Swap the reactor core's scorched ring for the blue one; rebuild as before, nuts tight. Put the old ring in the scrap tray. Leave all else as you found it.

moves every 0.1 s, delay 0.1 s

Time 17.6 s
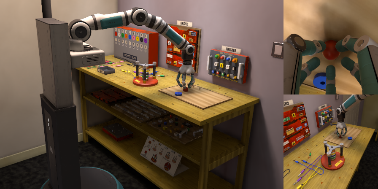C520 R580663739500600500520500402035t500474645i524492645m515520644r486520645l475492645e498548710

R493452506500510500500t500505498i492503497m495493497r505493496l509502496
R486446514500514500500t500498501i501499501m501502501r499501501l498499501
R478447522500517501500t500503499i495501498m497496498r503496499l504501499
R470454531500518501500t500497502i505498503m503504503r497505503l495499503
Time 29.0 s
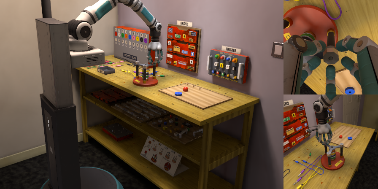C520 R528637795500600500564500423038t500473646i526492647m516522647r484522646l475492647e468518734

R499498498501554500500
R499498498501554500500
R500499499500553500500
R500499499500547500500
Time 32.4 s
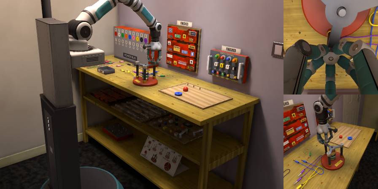C520 R528637794500600500521500598022t500482646i519494646m511516646r488515646l482494646e468518734

R499498499500446500500
R499498499500446500500
R499498499500447500500
R499498499500447500500
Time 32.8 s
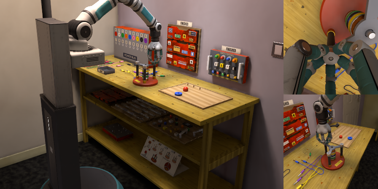C520 R528637795500600500445500583022t500482646i519494646m511516646r488515646l482494646e468517734

R499498499500446500500
R499498499500446500500
R499498499500446500500
R499498499500447500500
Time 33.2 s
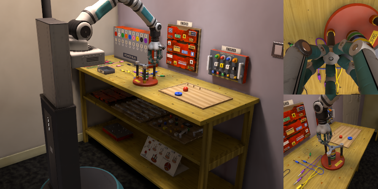C520 R529637795500600500402500520022t500482646i519494646m511516646r488515646l482494646e468517734

R499498499500453500500r510490493l516505492
R499498499500462500500
R499498498500476500500
R499498498500490500500
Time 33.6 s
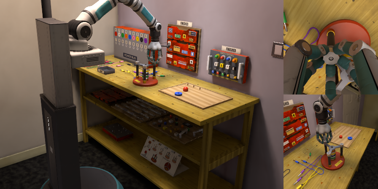C520 R528637795500600500412500453022t500482646i519494646m512516646r489515646l482494647e468517735

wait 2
Rt500507497i490503495m494492496r506493496l511503495
Rt500502499i498501499m498498499r502498499l503501499
Rt500499500i501500500m500501500r500501500l499500500
R500498498500503500500r500501500
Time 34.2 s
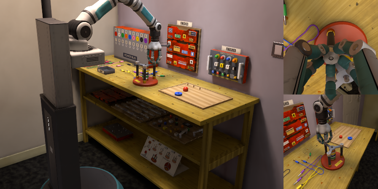C520 R528637795500600500416500446023t500481647i520493647m512516647r488516646l481494647e468517734

R500498498500513500500t500500499m500501499r500501499l499500499
R500498499501525500500t500499499i500500499m500501499r499501499
R500499499501539500500t500496499i503499499m502503499r498503499l497499499
R499499498500549500500t500493500i506498500m504505500r496505501l494498500
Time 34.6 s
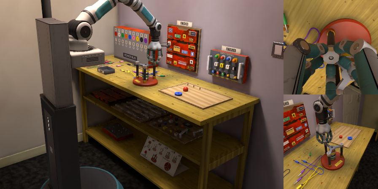C520 R528637795500600500405500469027t500479646i521493646m513518646r487517646l480494647e468517734

R499499498500553500500t500495500i505499500r497504501
R500499499500553500500t500497501m502502501
R500499499500553500500l499499500
R500499499500554500500m499500500
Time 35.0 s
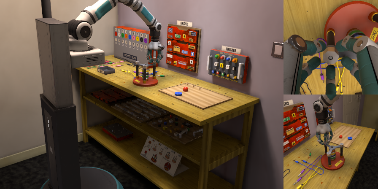C520 R528637795500600500410500544038t500473646i526492646m516522647r484521646l474492647e468517734

R499499498500554500500
R499499498500554500500
R500499499500554500500
R500498499501553500500
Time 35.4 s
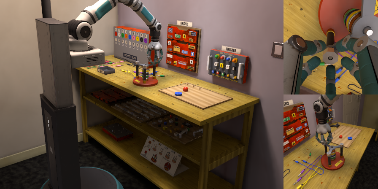C520 R528637795500600499469501595038t500473647i526492646m516522647r484521646l474491647e468517734

R500499498501553500500
R499499498500554500500
R499499499500554500500
R500498499500554500500
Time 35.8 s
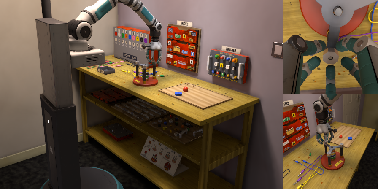C520 R528637795500600500545500589038t500473647i526492646m516522646r484521646l474491647e468517734

R500499498500554500500
R500499498500553500500
R499499499500553500500
R500499499501554500500
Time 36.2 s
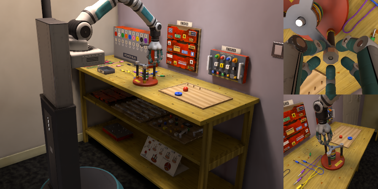C520 R528637795500600500595500531038t500473647i526492646m516522646r484521646l474491647e468517734

R500499498501554500500
R500499498500554500500
R499498499500553500500
R499499499500553500500
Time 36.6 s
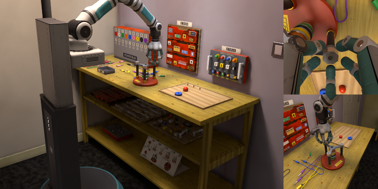C520 R528637795500600500589500454038t500473647i526492646m516522646r484521646l474491647e468517734

R499499498500554500500
R500499498500554500500
R500498499500554500500
R500499499500554500500
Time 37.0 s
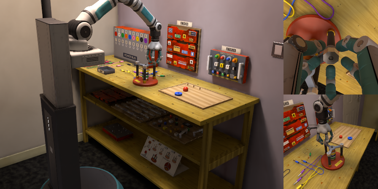C520 R528637795500600500530500404038t500473647i526492646m516522646r484521646l474491647e468517734

R499499499500553499500
R499499498500547499500
R499498498500538500500
R500499498500524500500
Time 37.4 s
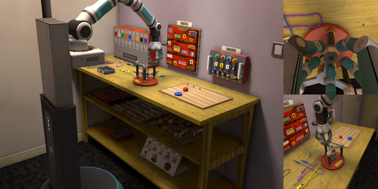C520 R528637795500600500459500409038t500473647i526492646m516522646r484521646l474491647e468517734

hold
R500499499
hold
Rt500501500l501501500
Rt500505500i497501500m498497500r502497500l504502500
Rt500505500i496501500m497496500r503496500l505502500
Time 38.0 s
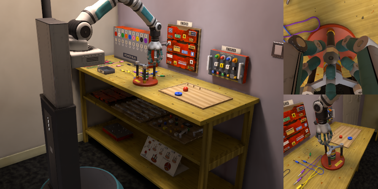C520 R528637795500600500446500416038t500473647i526492646m516522646r484521646l475491647e468517734

Rt500505500l505502500
Rt500505500i496501500m497496500r503496500l505502500
R499500499501491500500t500505500i496501500m497496500r503496500l505502500
R499500499501478500500t500501500i496501500m497496500r503496500l506502500
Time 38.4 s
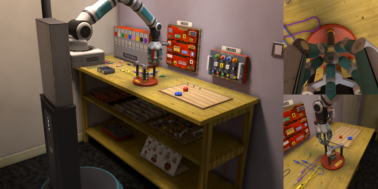C520 R528637795500600500446500416027t500479647i522493646m513518647r487518647l480494647e468517734

R500499498500465500500i496501500m500499499r500500499l501500499
R500499498500454500500t500504498i498501499m498496498r502497498l504501498
R500500499500448500500t500509496i493503496m495491495r506493495l510504494
R500499499500446500500t500512495i488504493m491487493r509488493l515506492
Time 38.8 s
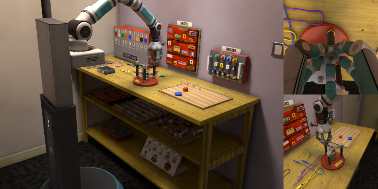C520 R528637795500600500491500400025t500480647i520494647m512518647r488516647l481494647e468517734

R500499498500446500500t500512494i486504492m490485491r510487491l517506490
R500499498500446500500r510487492l516506491
R500499499500446500500
R500498499500446500500l515507491
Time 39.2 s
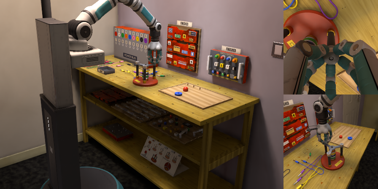C520 R528637795500600500565500424022t500482647i519494646m511517647r489515646l483494647e468517734

R500498499500446500500i487503493
R500499499500447500500
R500499499500447500500
R500498499501446500500
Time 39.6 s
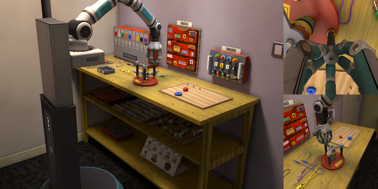C520 R528637794500600500600500492022t500482647i518494646m511517647r489515646l483494647e468517734

R500498500500446500500
R500499500500446500500
R500499500500446500500
R499499500500446500500
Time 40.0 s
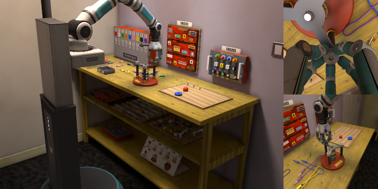C520 R528637794500600500576500565022t500482647i518494646m511517647r489515646l483494647e468517734

R499499500500446500500l515508491
R499498499500446500500
R499498499500447500500
R499499499500447500500
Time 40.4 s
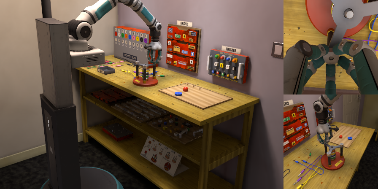C520 R529637794500600500507500600022t500482647i518494646m511517647r489515646l483494647e468517734

R499499499500446501500
R499498499500446500500
R499499499500446500500
R498499499500446500500
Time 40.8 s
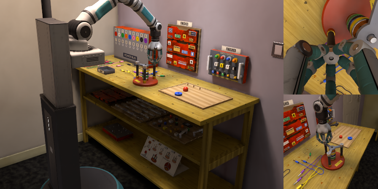C520 R529637795500600500434500575022t500482647i519494646m511517647r489515646l483494647e468517734

R499499499500446500500
R499499499500446500500
R499499498500447500500
R499499498500451500500
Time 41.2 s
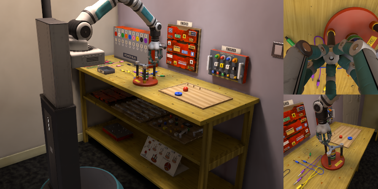C520 R529637795500600500400500506022t500482647i519494646m512517647r489515646l483494647e468517734

R499498498500459500500
R499498498500471500500
R499499498500486500500r508487492l514509491
hold
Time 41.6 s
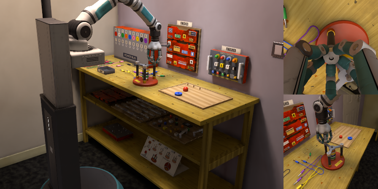C520 R528637795500600500414500448022t500482647i519494646m512517647r489515646l483494647e468517734

hold
Rt500509495i489503494m492488493r507490494l512507493
R500498498t500504498i496501498m497495498r503496498l505503498
Rt500499500i501500500m500501500r500501500l499500500
R500498498500503500500
R499498498500513500500m500501500r500500499
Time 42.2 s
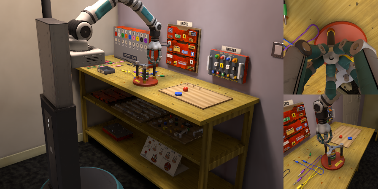C520 R528637795500600500416500446025t500480647i520493646m512518647r488516647l481494647e468517734

R499498498500526500500t500499500i501500500m500501500r499500500l500500499
R500499498500539500500t500498500i502499500m502502500r498502500l498499500
R500499499501548500500t500494499i507498500m504504499r496505500l493498499
R500499499501553500500t500493499i506498500r496505500
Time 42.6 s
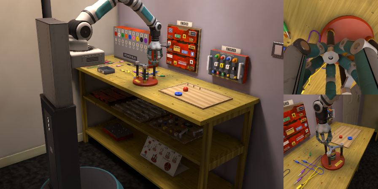C520 R528636795500600499401500487029t500478647i521493646m513519647r487518647l480493647e468517734

R500498499500554500500t500496499i504499500m502502500r498503500
R500499499500554500500t500499500i501500500l498500500
R499499499500553500500i499500500
R499499498500553500500
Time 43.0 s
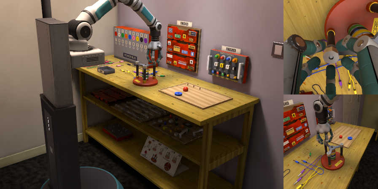C520 R528636795500600500421500561038t500473646i526491646m516522647r484521647l474492646e468517734

R499499498500554500500
R500499499500554500500
R500499499500554500500
R500499499500554500500
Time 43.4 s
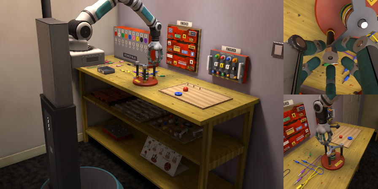C520 R528636795500600500488500599038t500473647i525491646m516522647r484521647l474492646e468517734

R499499498500553500500
R499498498500553500500
R500498498500554500500
R500499499501554500500
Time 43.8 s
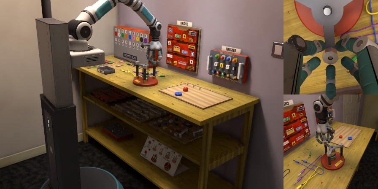C520 R528636795500600499562501579038t500473647i525491646m516522647r484521647l474492646e468517734

R500499499501554500500
R499499498500554500500
R500499498500553500500
R500499499500553500500
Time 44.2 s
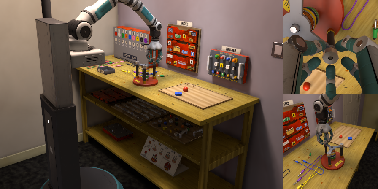C520 R528636795500600500599500511038t500473647i525491646m516522647r485521647l474492646e468517734

R500499499500554500500
R499499498500554500500
R499499498500554500500
R500498498500553500500
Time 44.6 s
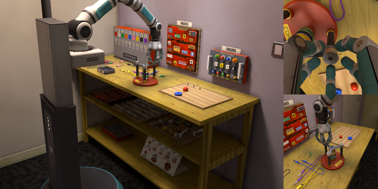C520 R528636795500600500578500437038t500473647i525491646m516522647r485521647l474492646e468517734

R500499499500553499500
R499499499500554499500
R499499499501554500500
R500498498501553500500
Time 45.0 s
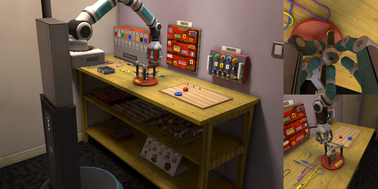C520 R528636795500600500510500401038t500473647i525491646m516522647r485521647l474492646e468517734

R500499498500547500500
R500499499500538500500
R499499499500524500500
R499499498500510500500
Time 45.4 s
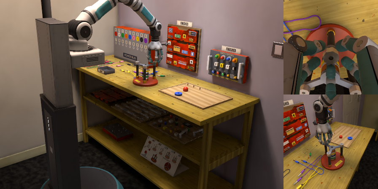C520 R528636795500600500450500414038t500473647i525491646m516522647r485521647l474492646e468517734

hold
R500498499
Rt500501500m499499500
R500499499t500504500i497501501m497496500r502497500l503501501
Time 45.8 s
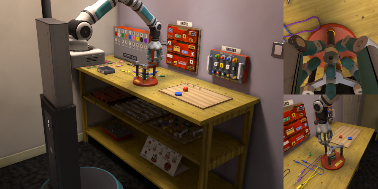C520 R528636795500600500446500416038t500473647i525491646m516522647r485521647l474492646e468517734

Rt500505500m497495500r503496500l504501501
Rt500505500i496502500m497495499r503496500l505501500
R500500498500499500500t500505500i494502500m496495500r503496500l506502500
R499500498500492500500t500505500i494502500m497495500r503496500l506502500
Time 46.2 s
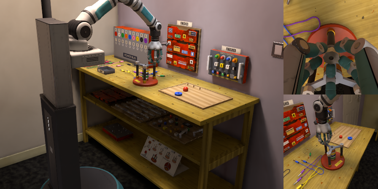C520 R528636795500600500446500416028t500478647i522493647m513517647r487518647l478493647e468517734

R499499499500482500500t500501500i495502500m500500499r500499500l506502500
R499499499500467500500t500502499i498501499m498497498r502498499l502501499
R500500499500455500500t500508496i489504494m492489494r507491494l510503494
R500499498500448500500t500514493i481505489m487482489r512484489l517506489
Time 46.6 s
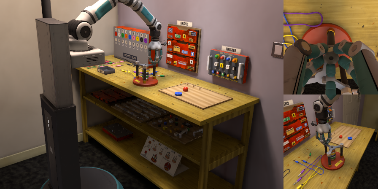C520 R528636795500600500479500402025t500480647i519494648m512517647r488517647l482494647e468517734

R500499498501446500500t500517491i477507486m485478485r515480486l522507486
R500499499501446500500m487479485r514481486
R500498499500446500500l521508486
R500498499500446500500r514482487
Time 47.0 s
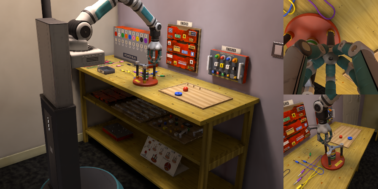C520 R528637795500600500554500416022t500481647i518495647m510516647r489515646l483494646e468517734

R500499499500446500500i478506486m488479486
R500498499500446500500
R500498499500446500500
R500499499500446500500
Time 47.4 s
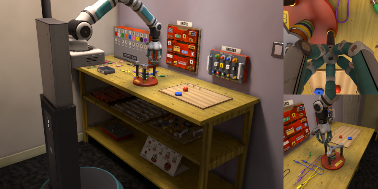C520 R528637795500600500598500480022t500481647i517494647m510516647r489515646l483494646e468517734

R500499499500446500500l521510487
R499498499500446500500
R499499499500446500500
R500499499500446500500
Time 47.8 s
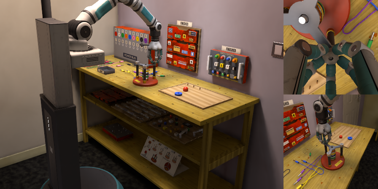C520 R528636795500600500583500556022t500481647i517494647m510516647r489516646l483494647e468517734

R500499499500446500500
R499499499500446500500m488479486r513482487l521508486
R499499499500446500500
R500498499500446500500
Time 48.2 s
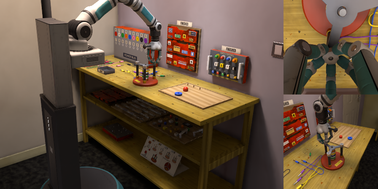C520 R528637795500600500518500598022t500481647i517494647m511515647r489516646l483494646e468517734

R500498499500446500500
R499499499500446500500
R499499499500446500500
R499499498500446500500
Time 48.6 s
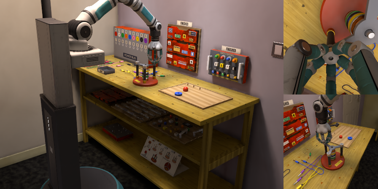C520 R528636795500600500443500582022t500481647i517493647m511515647r490516646l483494646e468517734

R499499498500446500500
R500499499500446500500t500517490i479508486m488479486r512481487
R500499499500447500500
R499499498500454500500
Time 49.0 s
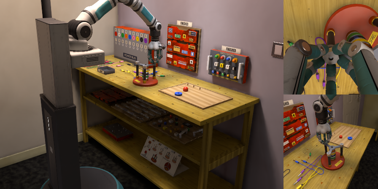C520 R528637795500600499401500517022t500481647i518494647m511515647r490516646l483495646e468517734

R499499498500465500500
R500498499500479500500
R500497499
R500496498
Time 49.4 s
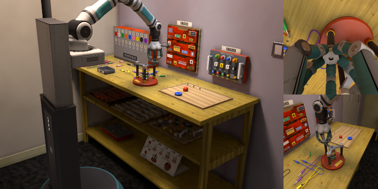C520 R528636795500600499404500473022t500481646i518494647m511516647r489516646l483495646e468517734

R499496498501500500500
hold
hold
R500492499
